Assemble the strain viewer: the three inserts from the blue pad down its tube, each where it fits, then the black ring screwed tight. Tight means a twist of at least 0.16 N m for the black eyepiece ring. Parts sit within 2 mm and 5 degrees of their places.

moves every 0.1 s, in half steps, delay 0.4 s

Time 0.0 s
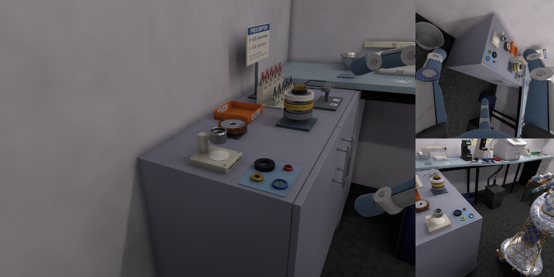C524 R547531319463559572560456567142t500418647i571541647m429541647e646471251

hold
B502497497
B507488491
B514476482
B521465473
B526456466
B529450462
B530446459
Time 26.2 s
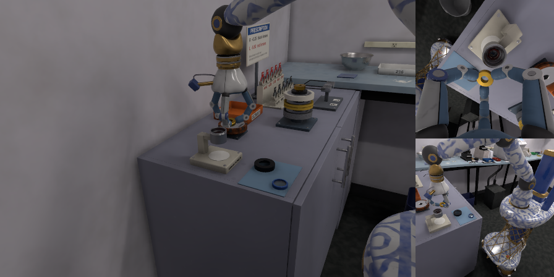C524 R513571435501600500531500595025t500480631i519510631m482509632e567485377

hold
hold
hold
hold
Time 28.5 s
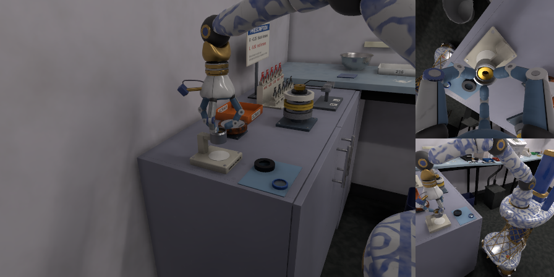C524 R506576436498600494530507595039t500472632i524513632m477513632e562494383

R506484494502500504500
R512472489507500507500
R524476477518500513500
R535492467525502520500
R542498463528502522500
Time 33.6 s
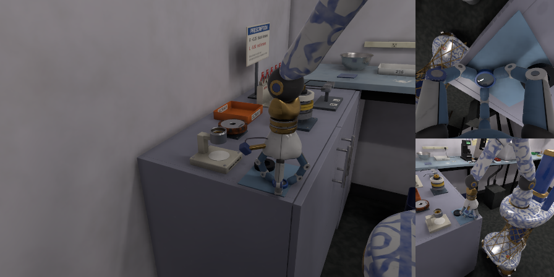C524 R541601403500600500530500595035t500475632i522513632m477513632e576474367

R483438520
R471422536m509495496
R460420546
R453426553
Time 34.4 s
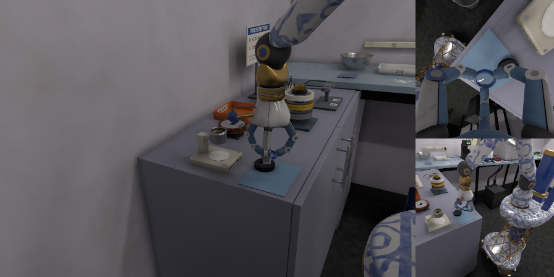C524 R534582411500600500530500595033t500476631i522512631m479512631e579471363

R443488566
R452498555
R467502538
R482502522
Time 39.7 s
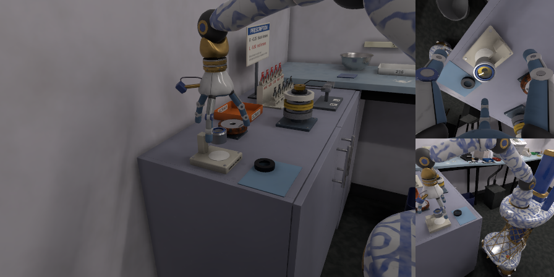C524 R505573436500600500530500595142t500419647i571541647m429541647e561491379

R520472491516494512500t500511500i490494500
R529492487524492518500t500507500i491494500m508495499
R536498484529490521500t500506500i491494500m508495499
R537500486531490522500t500505500i491494500m509495500
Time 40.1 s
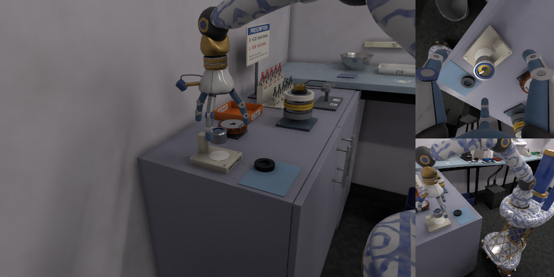C524 R506570436499600502530498595139t500424647i567539647m433539648e562490379

R536500484529490521500t500505500i491495500m510494500
R536502484531490519500t500506500i490495500m510494500
R537502486531490519500t500507500i490495500m510494500
R537506486528488520500t500508500i490494500m510494500
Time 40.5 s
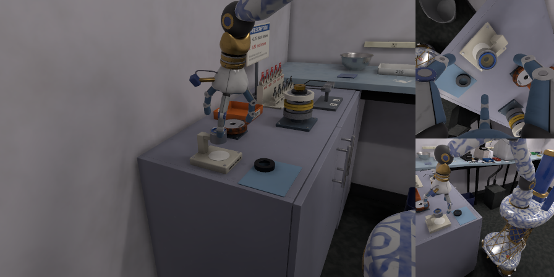C524 R512568434485597520525484596112t500435647i555531647m444532647e572477369

R546522484518484509500t500508500i491495500m509495500
R550538484505482496500t500508500i496497500m504498500
R540544489489484484500t500508500i497498500m503498500
R526542493477488476500m501500500e502516546
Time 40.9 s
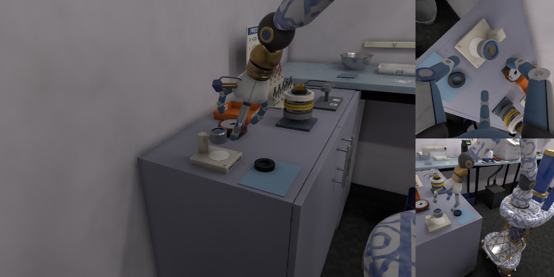C524 R519568431469587539521466592089t500443647i543525647m456525647e582468358

R518542494474488474500i493496499m507496499e493522550
R518540497474490474500t500502500i499500500m501499500e484526549
R517538496473490471500t500503499i498499499m502498499
R517538496475490472500t500504500i502501500m498501500
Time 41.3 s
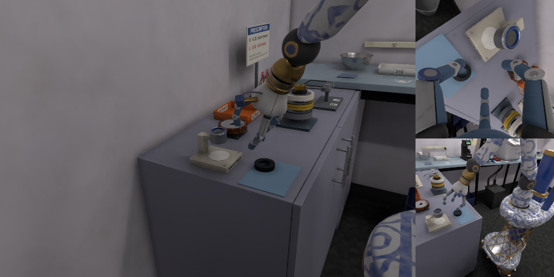C524 R528576428469588535509466594073t500453647i537521647m462522647e588467358

R515536498477490476500i502501500
R514530497479492480500t500501500
R511522497486496484500
R506514499492498490500
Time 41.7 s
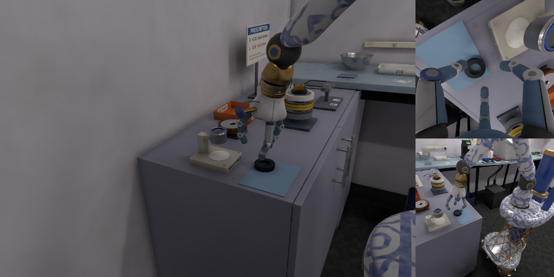C524 R532585427486598515496484599066t500457646i534520646m466520646e585472369

R501506498496498495500
R500504500
hold
hold
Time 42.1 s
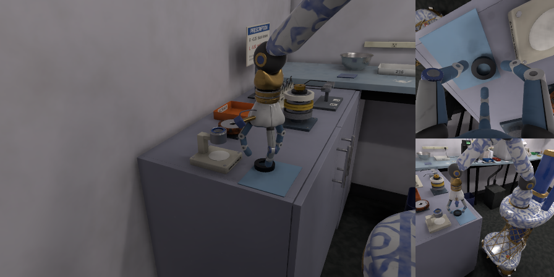C524 R535591426498600502490498599067t500458647i536521647m464520646e580478376

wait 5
R503510499498500499500
R503520499
R502524501
R500522500
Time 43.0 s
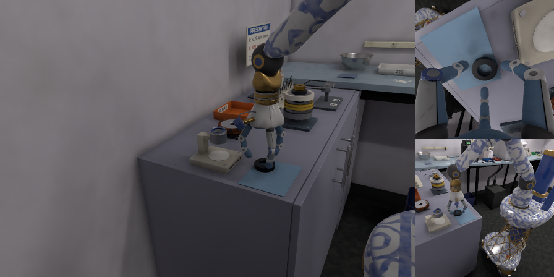C524 R535591426500600501489499599067t500458646i536521647m464521646e579479378

R501512498
hold
hold
Rt500503500i498499500m502499500
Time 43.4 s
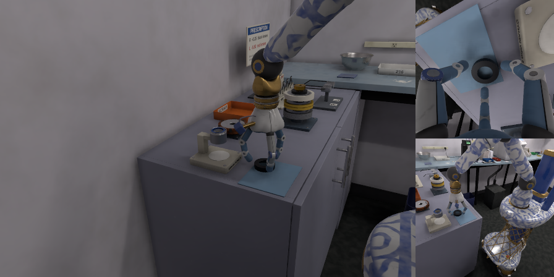C524 R536595426500600500489500599067t500458646i536521647m464521646e578481379

Rt500505500i496498500m504498500
R500500500t500505500
Rt500505500i496497500m504498500
Rt500505500i496497500m504498500
Rt500505500i496497500m504498500
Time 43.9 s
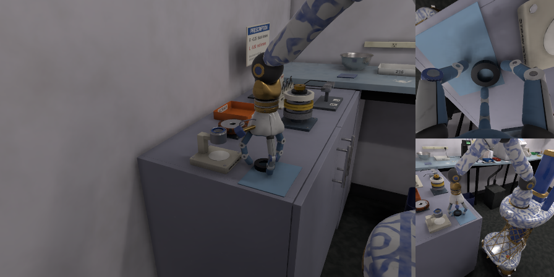C524 R536597425500600500489500599066t500459647i535521647m464520646e578481380

Rt500505500i496498500m504498500
Rt500501500i498499500m501499500
Rt500507498i491495497m509495497
Rt500513495i483490493m516490494
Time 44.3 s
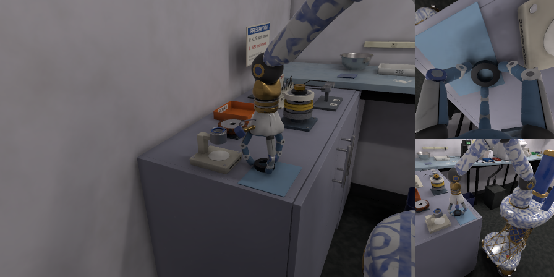C524 R536597425500600500489500599055t500466647i531518647m469518646e578481380

R500498500500498500500t500517494i478488491m521488492
R499480502500492500500i479488491
R495458504500484500500m520489492
R486444508500474500500
R475438513500466500500m521489492
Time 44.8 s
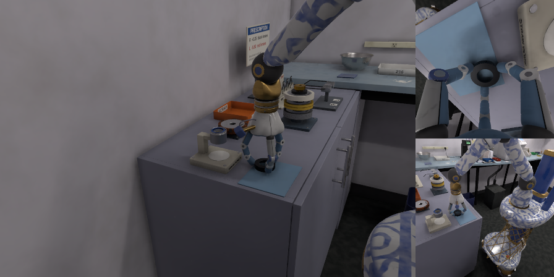C524 R536597425500600500489500599049t500469646i529516646m471516646e578481380

R472438515500464500500
R469438516499462502500
R468442518499462502500
R465448518500462500500
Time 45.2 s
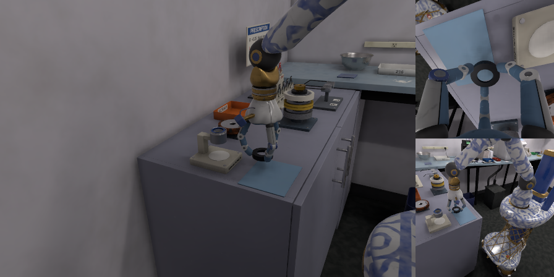C524 R534587427500600500474500597049t500469646i528516646m471516646e580479378

R463458517500462500500
R461466518500462500500
R457476523500462500500
R455484524500462500500
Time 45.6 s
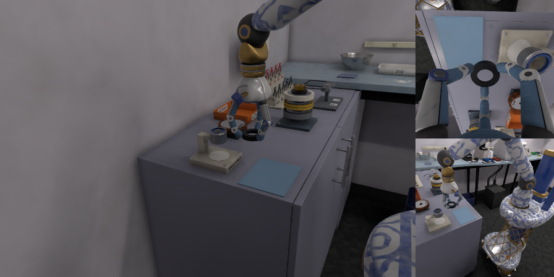C524 R527574430500600500448500586049t500469646i528516646m471516646e580479378

R452492524500462500500
R452498524501462503500
R456500525501466503500
R462502519500472500500
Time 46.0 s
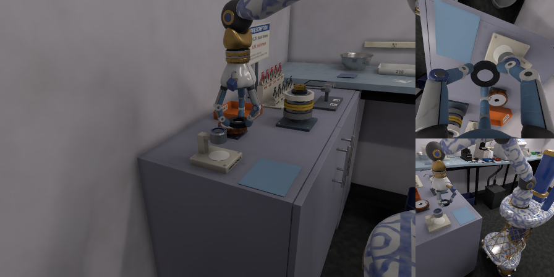C524 R518568435501600500426501567049t500469646i528516646m471516646e577483381

R471502513500480500500
R483500508502488501500
R492500505502494501500
R496500502
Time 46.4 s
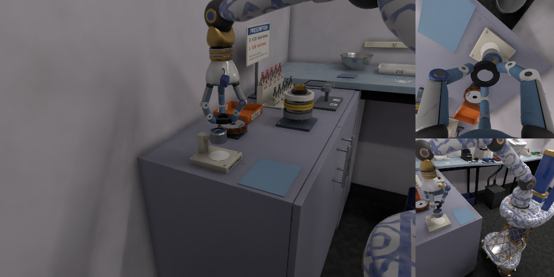C524 R509567440500600499411500545049t500469646i528516646m471516646e570492387

R497500501500498500500
Rm521490492
hold
hold
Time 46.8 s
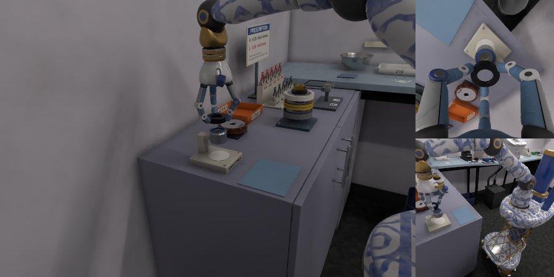C524 R505567442500600500407500537049t500469646i528516646m471516646e567497389

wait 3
R503506483
R508512468
R506518471e518480494
R503524483
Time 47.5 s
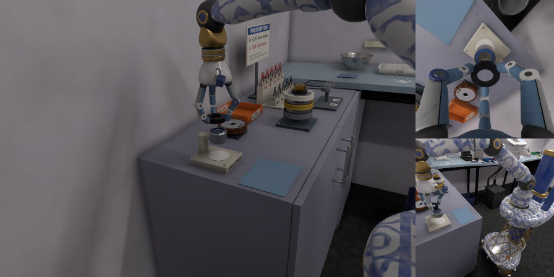C524 R505567442500600500407500537049t500469646i529516646m471517646e566497389

R500524493i479490492
R499514497500504500500
R500506500500522500500
R500502500500546500500
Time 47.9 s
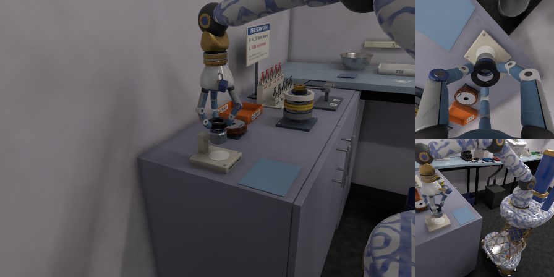C524 R506570437500600500407500537049t500469646i529516646m471517646e569493387

R499502502500572500500
R499502502500594500500
R499502502498604499500
R499502502499606497500
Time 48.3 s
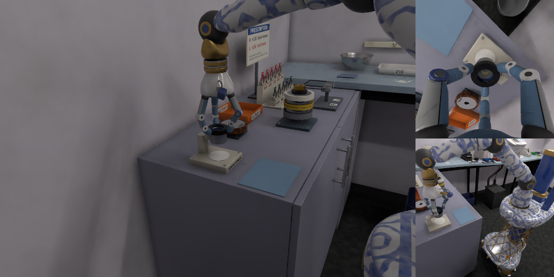C524 R506573436500600500410500543049t500469646i529517646m472517646e569493387

R499502502501606498500
R501502503501606498500
R501502503501606498500
R501502503501606498500e490500489
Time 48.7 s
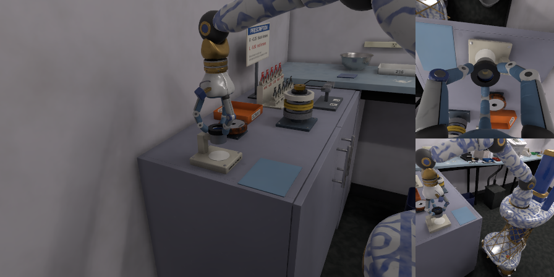C524 R506573436500600500453500588049t500469646i529517646m472517646e566492385

R501502503501606498500
R501504503500606500500
R501504503501606498500
R502502501501606498500
